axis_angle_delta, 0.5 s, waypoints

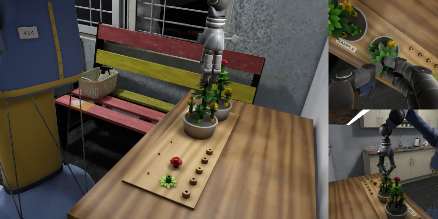R 752 272 223, 0 0 -100, 73 -68 0, 1, tips 0 -13 176, 15 10 178, -15 10 178. Base. Camera 1231 -528 571, -56 69 -46, 75 66 8

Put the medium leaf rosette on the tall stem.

position: 0.0 0.0 -1.3; rotation: 0.82 -0.55 -0.16 0.2; gripper: 0.0; thumb: 0.0 0.4 -0.1; index: 0.0 -0.2 -0.1; middle: 0.0 -0.4 -0.2
base: 0.0 0.0 0.0
